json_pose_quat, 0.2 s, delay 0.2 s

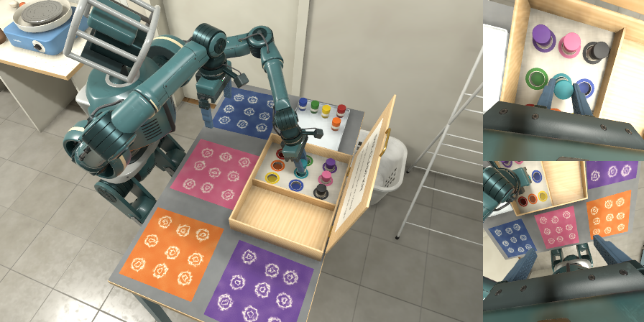R 352 -24 405, 0 0 -100, 0 -100 0, 110. L 569 119 77, 33 0 -94, 0 -100 0, 31. Base. Camera 710 -641 1091, -27 55 -79, 92 38 -5
{"right": {"position": [0.352, -0.024, 0.405], "rotation": [0.001, -1.000, 0.000, 0.000], "gripper": 0.110}, "left": {"position": [0.569, 0.119, 0.077], "rotation": [0.000, 0.986, -0.001, 0.168], "gripper": 0.031}, "base": [0.000, 0.000, 0.000]}

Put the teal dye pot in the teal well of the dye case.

{"right": {"position": [0.352, -0.023, 0.405]}, "left": {"position": [0.569, 0.119, 0.073], "gripper": 0.024}}
